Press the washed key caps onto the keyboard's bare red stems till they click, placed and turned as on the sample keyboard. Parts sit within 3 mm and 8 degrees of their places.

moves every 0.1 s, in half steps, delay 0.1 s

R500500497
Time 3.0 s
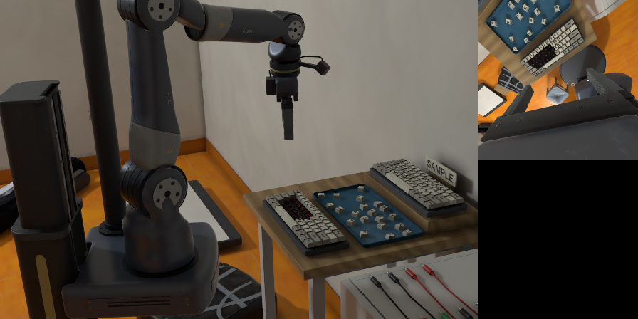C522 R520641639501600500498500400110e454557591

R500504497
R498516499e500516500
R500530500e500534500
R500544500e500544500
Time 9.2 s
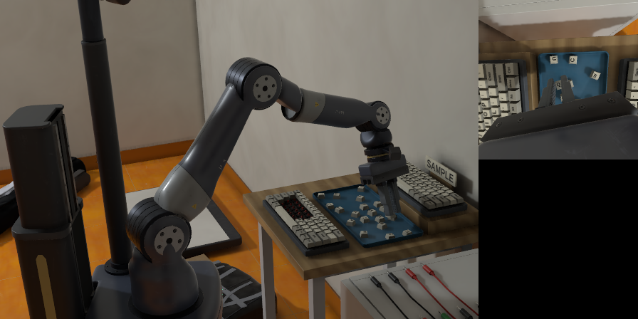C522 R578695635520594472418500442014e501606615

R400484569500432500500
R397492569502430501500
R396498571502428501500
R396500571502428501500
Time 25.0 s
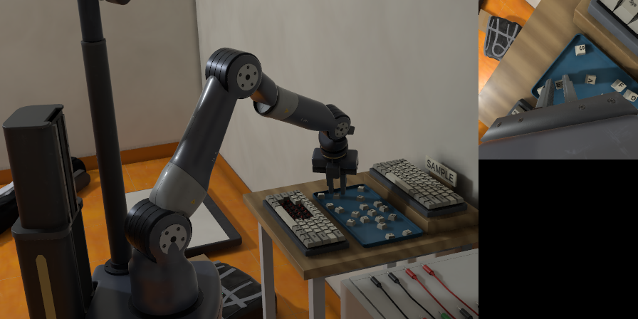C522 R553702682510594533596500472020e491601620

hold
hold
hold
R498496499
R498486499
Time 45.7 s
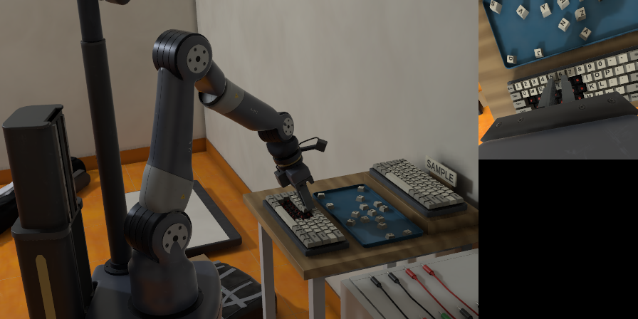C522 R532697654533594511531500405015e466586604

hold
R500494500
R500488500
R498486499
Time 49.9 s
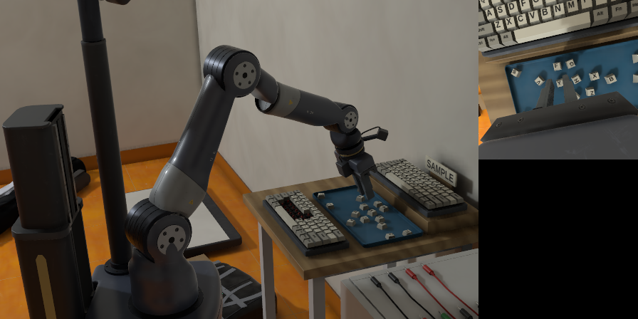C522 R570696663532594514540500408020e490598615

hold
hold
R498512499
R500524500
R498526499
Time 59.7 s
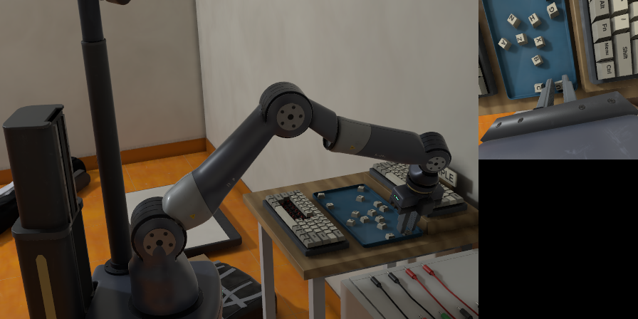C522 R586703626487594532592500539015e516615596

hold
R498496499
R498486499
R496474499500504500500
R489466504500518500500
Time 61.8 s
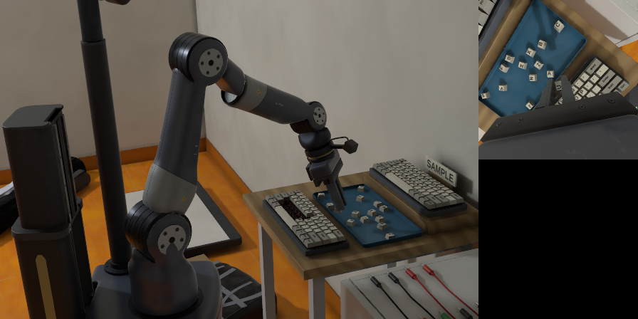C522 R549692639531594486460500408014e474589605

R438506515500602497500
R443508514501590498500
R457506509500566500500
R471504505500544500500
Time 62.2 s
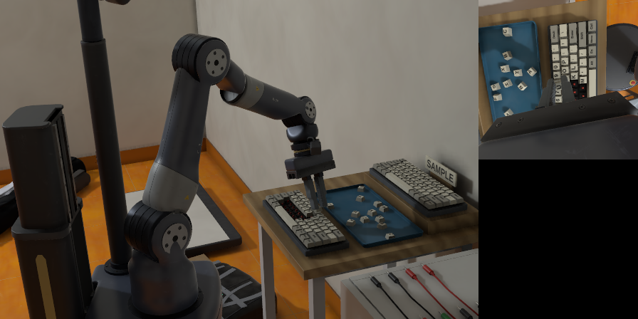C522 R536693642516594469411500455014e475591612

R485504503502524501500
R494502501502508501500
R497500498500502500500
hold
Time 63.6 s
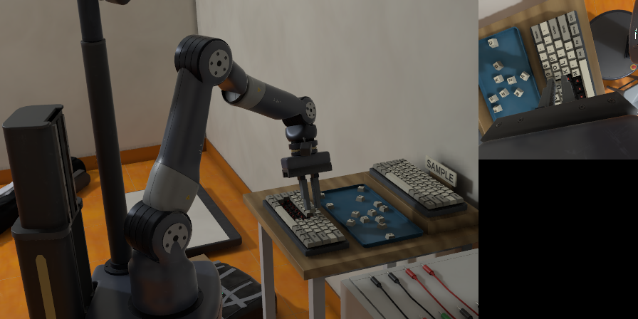C522 R533694643510594467405500470014e476592614

hold
R500506497500498500500
R501514496500496500500
R501516496500496500500
R500514497
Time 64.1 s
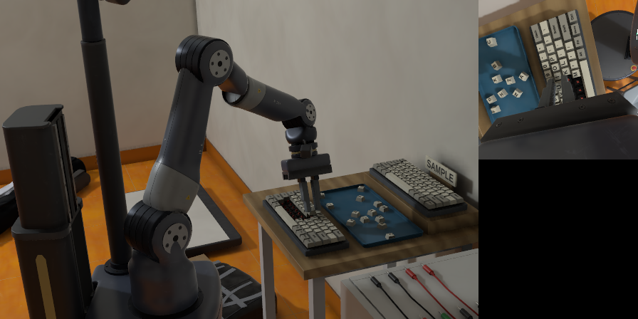C522 R534696642511594467405500469014e477592614

R498508499
R498502499501500498504
hold
hold
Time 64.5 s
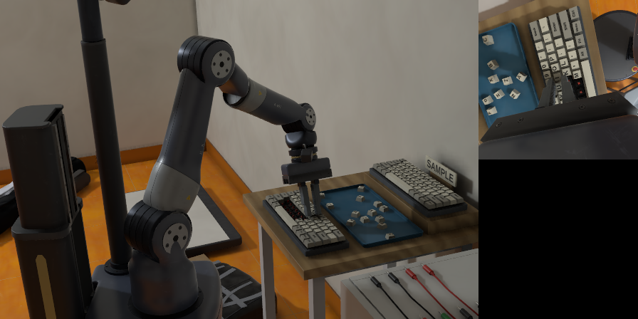C522 R534698642511594467405500468018e477592615

R500494497
R498488499
R500488500
R500490500502500501488
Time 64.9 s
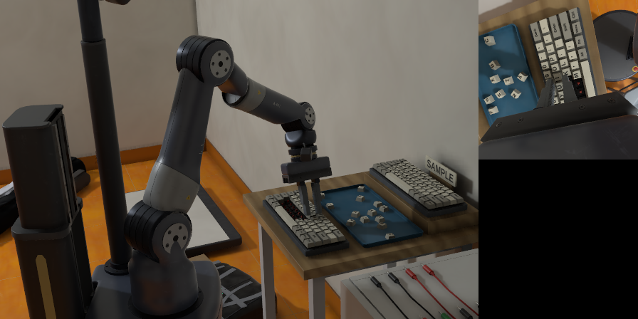C522 R534697642512594467405500468018e476592614

R498492499
R498496499500500500500
hold
hold
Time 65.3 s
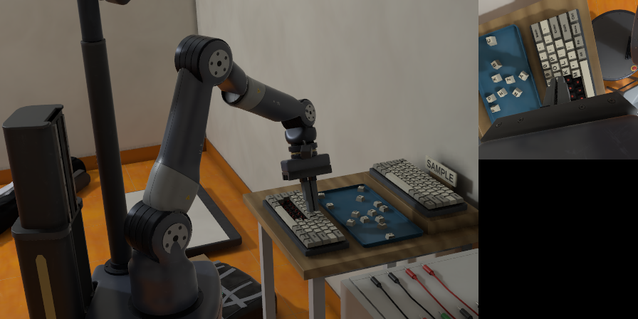C522 R534695642511594468405500468003e476592614

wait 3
R500506497
R500514497
R498512499
R498506499
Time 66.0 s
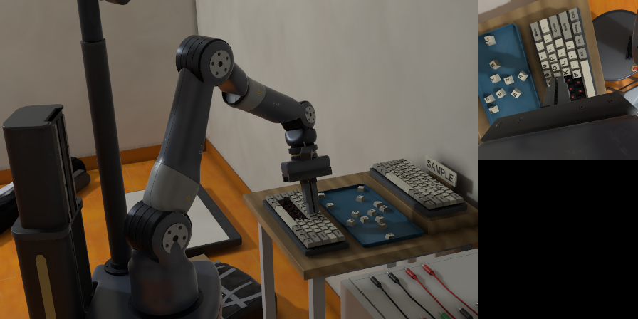C522 R534696642511594468405500468003e477592614

R498502499500504500500
R498502499500508500500
R498502499500508500500
R498504499
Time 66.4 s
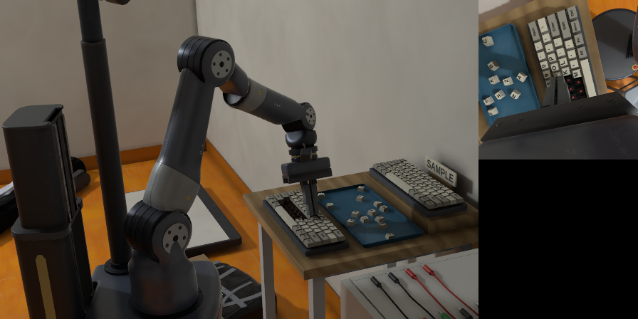C522 R533697642510594467404500471003e477592615

R498510499
R498516499
hold
R498514499
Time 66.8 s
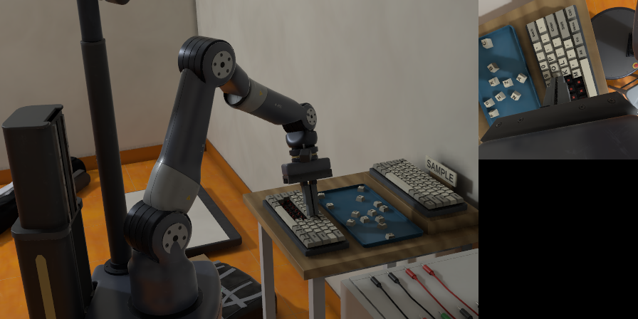C522 R534698642510594467404501472003e478593615

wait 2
R498500499
R501488498502498501517
R518478496502484501500
R541476494500466500500
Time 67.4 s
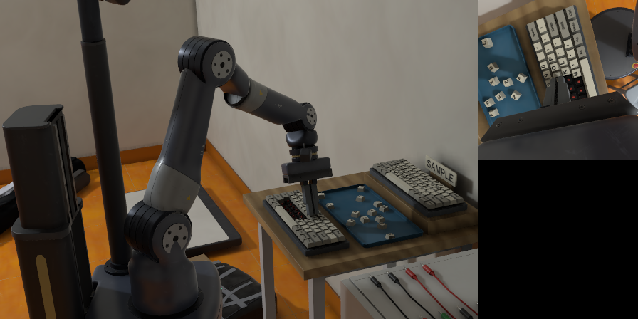C522 R534697642510594467404500472004e477592615

R570486489500444500500
R593494489502424501500
R586508491500430500500
R567516492500444500500
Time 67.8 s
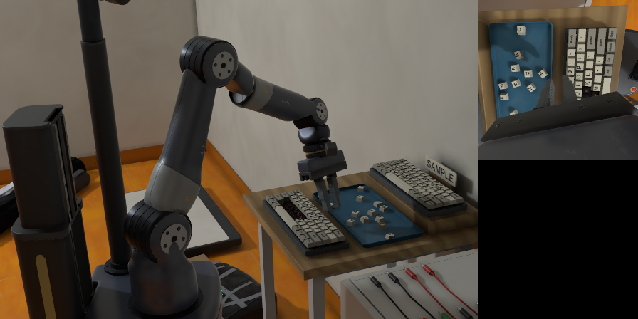C522 R548694641521594474423500437020e479592612

R539512495501466498500
R518506496501484498500
R504502498
R501500498500498500500
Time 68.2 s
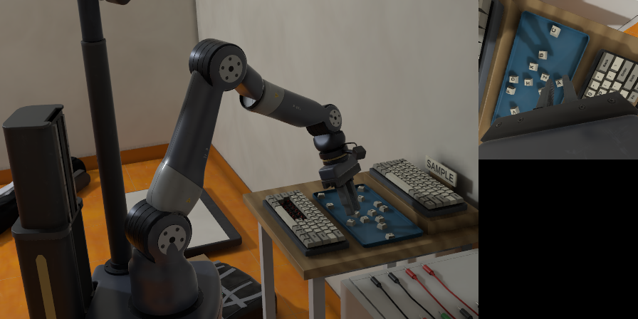C522 R558696640528594481444500417020e483594611

R498498499
hold
hold
hold
R498512499
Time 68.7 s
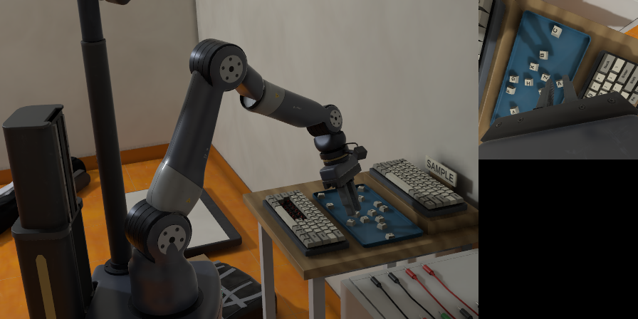C522 R558697640528594481445500417020e483594611

R499524502
R499528502
R500520500
R500514497500498500500
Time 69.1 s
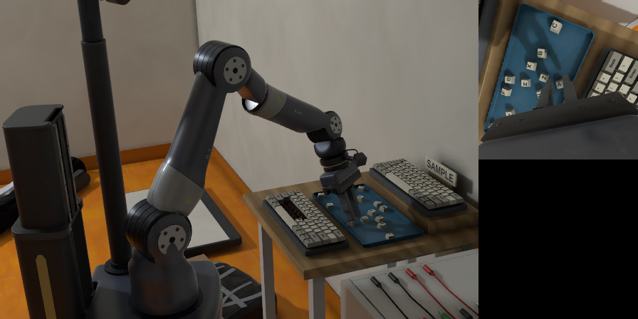C522 R558701640528594481444500417020e485595613

R500506497500498500492
R498500499
hold
hold
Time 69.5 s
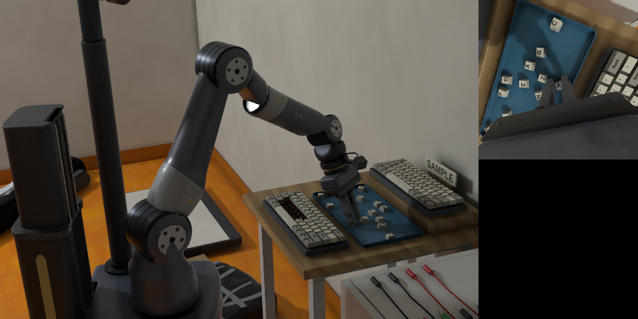C522 R558703640528594481445500416015e486596613

R498496499
R498486499
R494476501501498498500
R478466515500486500500
R456462534500470500500
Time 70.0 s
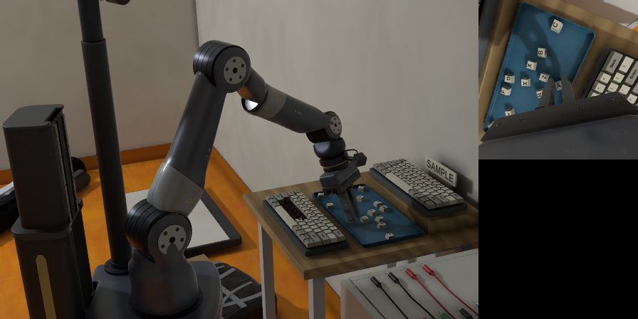C522 R558700641529594482446500416015e484595613

R432466554500450500500
R413474569500438500500
R404486577502434501500
R402496578502432501500
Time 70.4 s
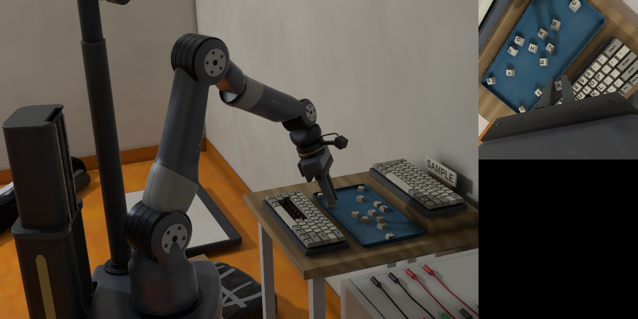C522 R544693652534594492477500403015e473589610

R416506568500438503500
R428510556500448503500
R454510535502468501500
R476506517502484501500
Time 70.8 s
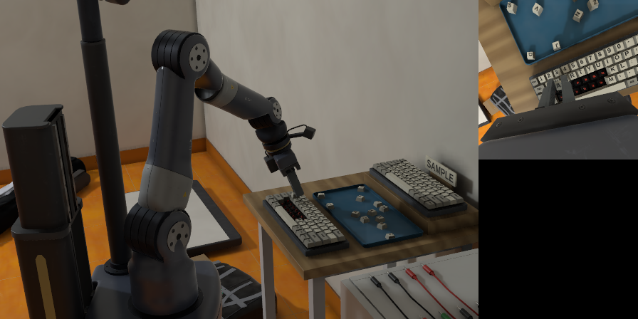C522 R525694667534594507523500403015e464587609

hold
R497500500500498500500
hold
hold
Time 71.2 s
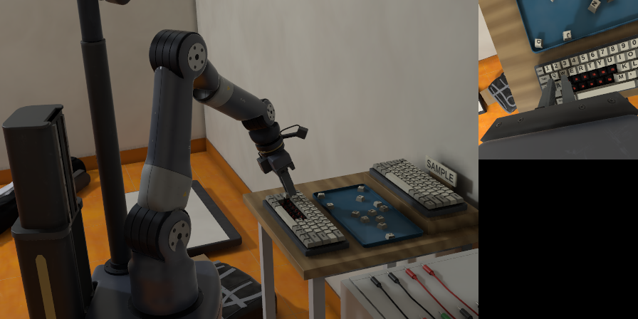C522 R522695670533594510530500405015e464587610

R501498498
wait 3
R501504498
R501510498
R501512498
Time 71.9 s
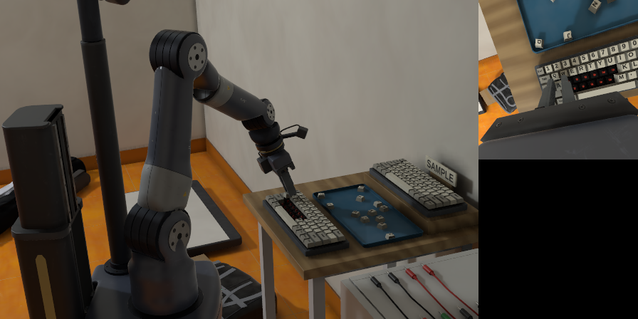C522 R522695670533594510530500405015e464587610

R500510500
hold
R500502497500502500510
R500500497500502500504
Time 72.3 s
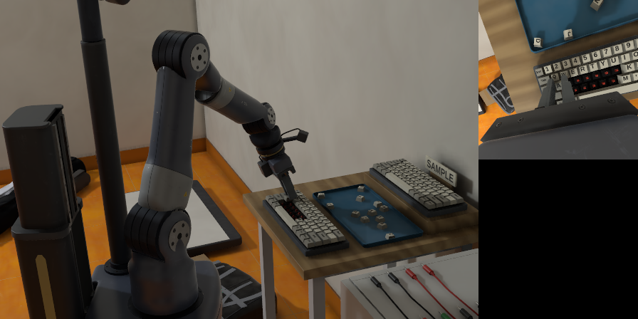C522 R522697670533594510530500405015e465588611

hold
R498492499
R500488497
R500486497
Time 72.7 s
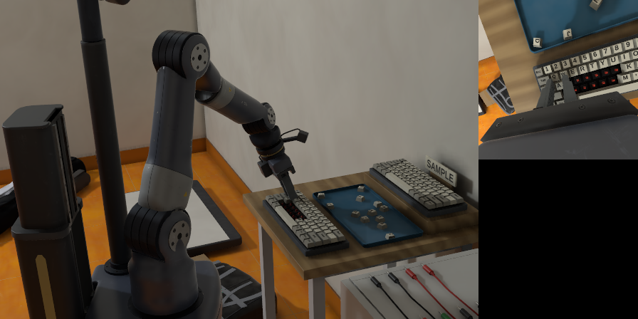C522 R522697670533594510529500404019e465588611

R498490499500500500488
R498494499
hold
hold
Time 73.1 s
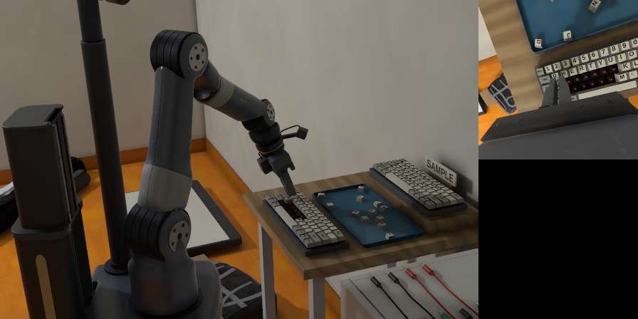C522 R522695670533594510529500404004e464587610

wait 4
R501506498
R501514498
R498518499
R498518499
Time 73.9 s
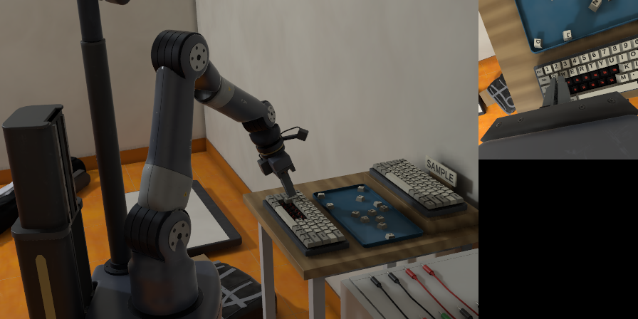C522 R522697670533594510529500404004e465588611

hold
R498512499
hold
hold
R498498499
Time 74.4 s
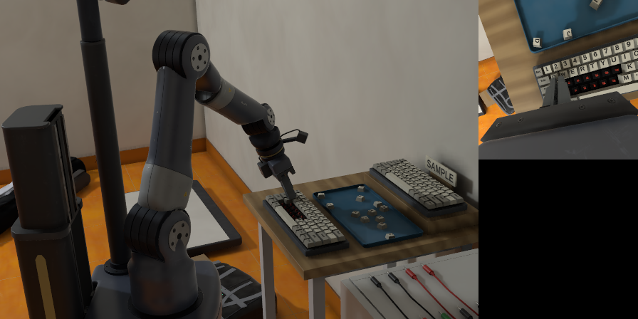C522 R522698670533594510529500404004e465588612

R503484500502500501516
R519476505502506501500
R541476512500516500500
R573482524500530500500
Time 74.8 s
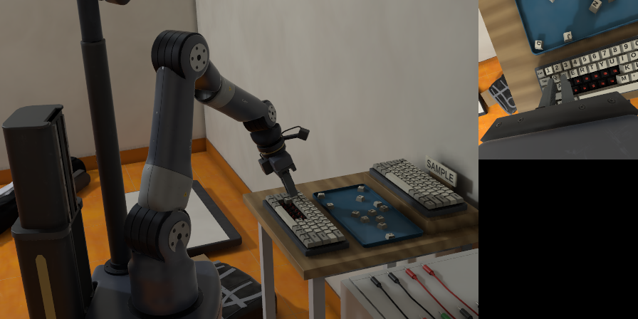C522 R524695671533594510528500404018e465588611

R598488534500542500500
R609494540500544500500
R615496542500546497500
R611500539500546497500
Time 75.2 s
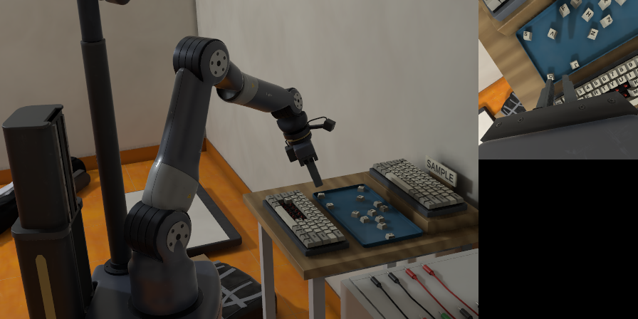C522 R544692678534594500500500400020e477595622

R606506537501544498500
R592514532501538498500
R568518523501528498500
R540512514501516498500
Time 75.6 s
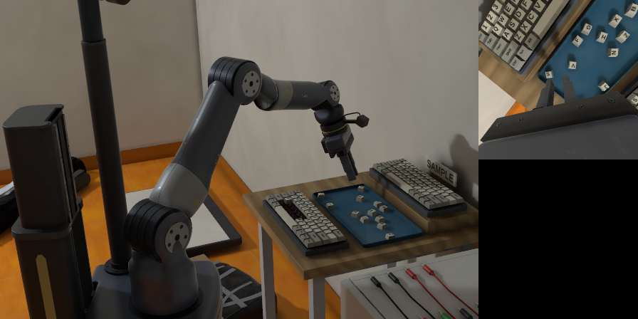C522 R566694686532594489468500405020e493611635

R518506506
R506500502501502498500
R500498500
hold
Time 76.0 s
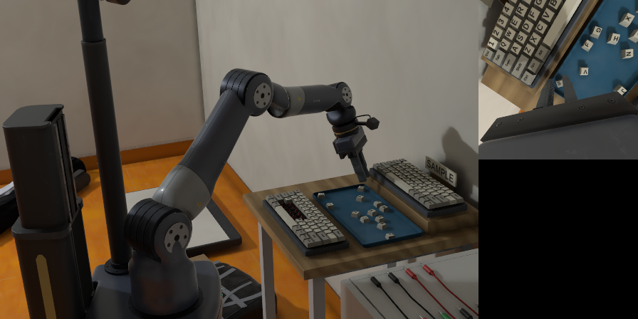C522 R572697689531594487460500408020e497617638

hold
hold
hold
R497510500
R496524502
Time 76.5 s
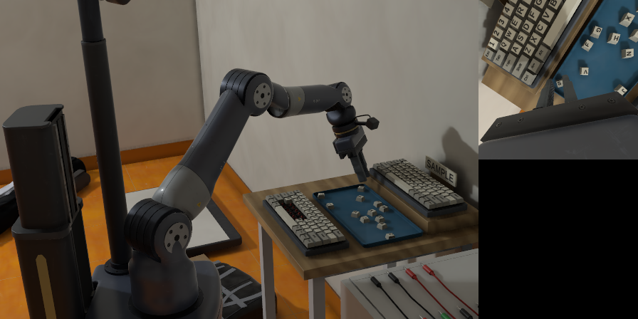C522 R572697689531594487460500408020e497617638

R496528502
R497522500
R498510499
R498504499500500500492
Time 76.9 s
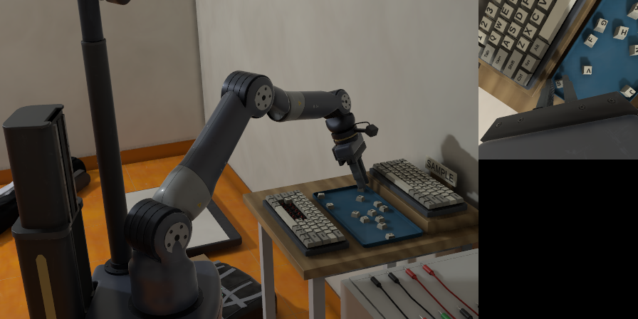C522 R572702689531594487461500408020e498619639

hold
hold
hold
R498496499
R498486499
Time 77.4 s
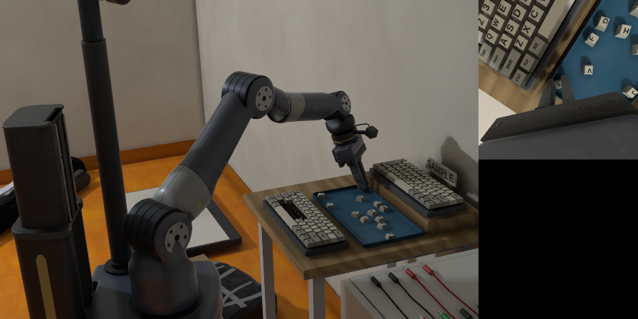C522 R572703689531594487461500408015e498619639

R495474496500498500500
R480464487500492500500
R459460478500482500500
R429464464500470500500
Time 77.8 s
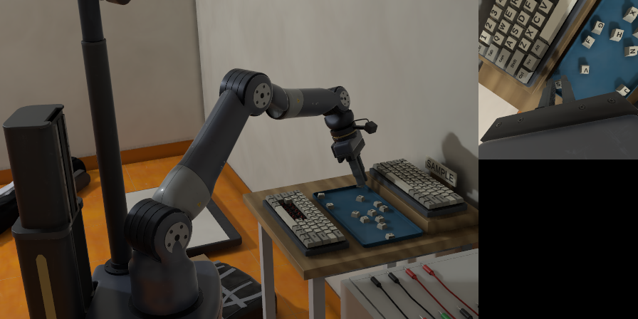C522 R570698688532594487463500407015e496616637

R403474452500460500500
R392482446500456500500
R391490445500456500500
R387498444499454502500
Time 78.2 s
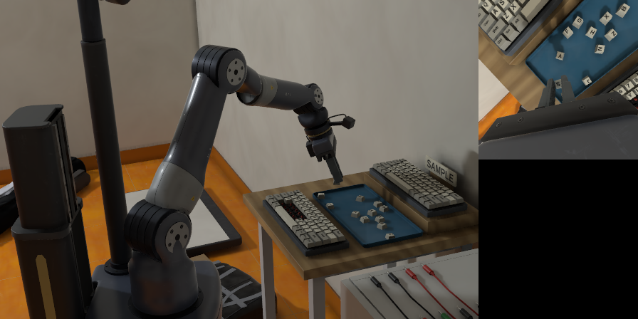C522 R552692679535594497490500401015e481598625

R392502446499456502500
R411508455499464502500
R433510465499472502500
R459510478499482502500
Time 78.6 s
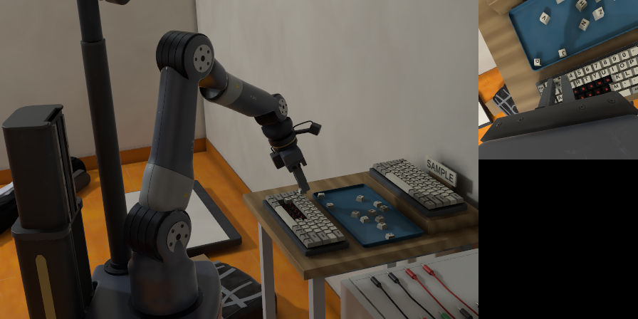C522 R529692668534594508522500402015e466588610

R480506490
R492502497502498501500
hold
hold
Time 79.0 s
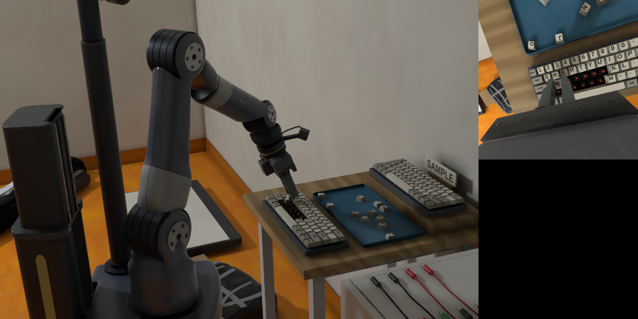C522 R523694666533594511530500405015e463586607

hold
hold
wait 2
R500506497
R500512497
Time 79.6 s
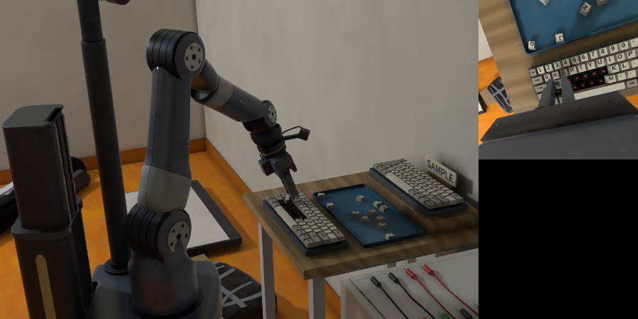C522 R523694665533594511530500405015e463586607

R500514497
R500512497
R500508497
R500504497500500500504
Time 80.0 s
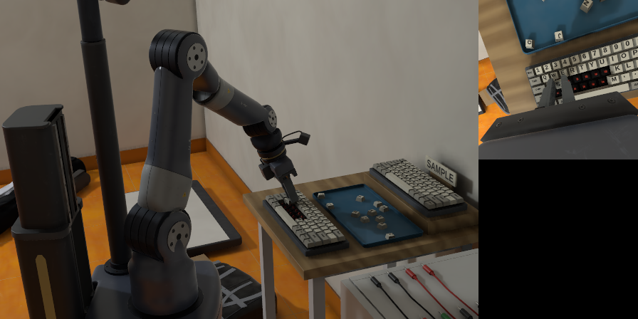C522 R523697665533594511530500405015e464587608

hold
R500498500
R500492500
R498488499
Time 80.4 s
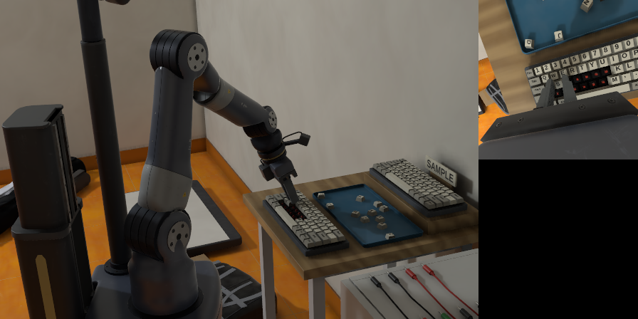C522 R523697665533594511530500405019e464587608

R501488498
R503490500500500500488
R503492500
R501496498
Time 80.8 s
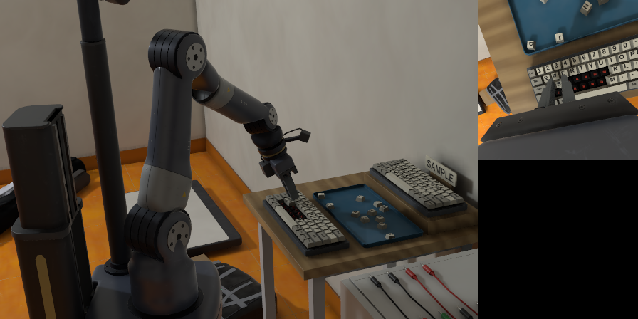C522 R524695666533594511530500405011e464587608

hold
hold
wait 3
R500506497
R500514497
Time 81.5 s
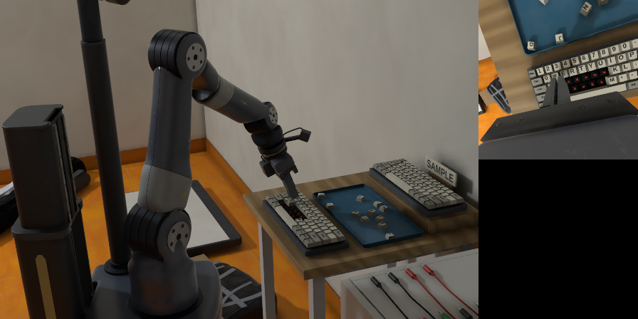C522 R524695666533594511530500405003e463586608

R498520499
R498520499
R498514499
hold
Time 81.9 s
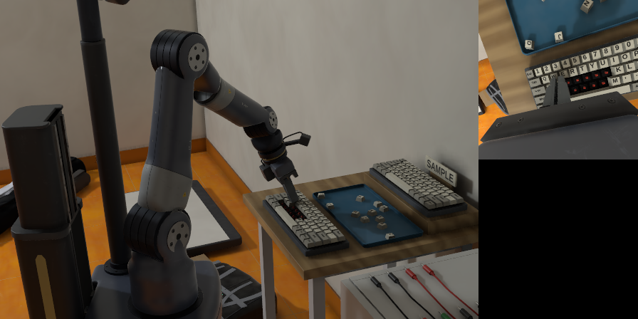C522 R524698665533594511530500405003e465587609

R498512499499500502500
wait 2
R498498499
R502486501499502502517
R516476512500508500500
R536476526502518501500
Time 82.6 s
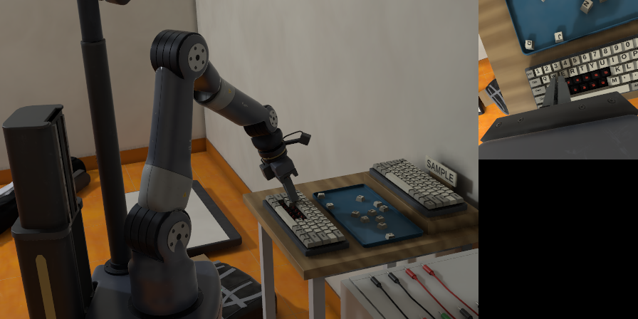C522 R524697666533594510530499404008e464587609

R561486545502532501500
R580494560500542500500
R575508557498540499500
R557518540500532497500
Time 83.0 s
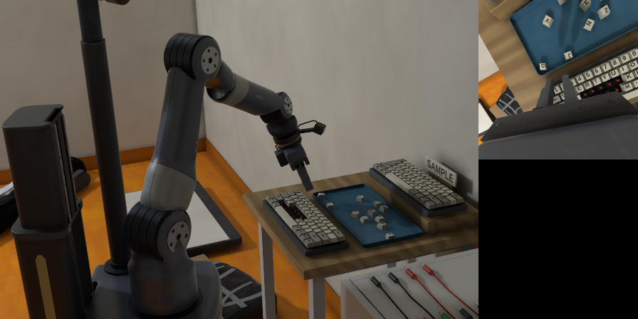C522 R536693675533594503508500400020e472592618

R536516526501520498500
R516508512501508498500
R503502502501502498500
hold
